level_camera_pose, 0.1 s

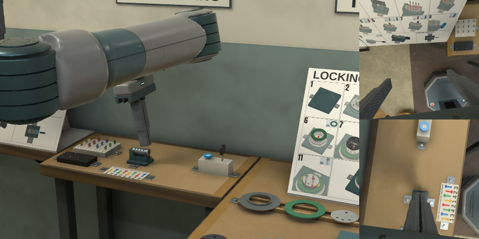R -99 529 1459, 15 99 -7, -43 0 -90, 1. L -524 284 1528, 0 100 0, 94 0 -35, 128. Camera 590, -1 31 95, 100 2 0
R475632615515599493457500410001 L369571632500600500594500465128

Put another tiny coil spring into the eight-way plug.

R476633615516598493457500410003
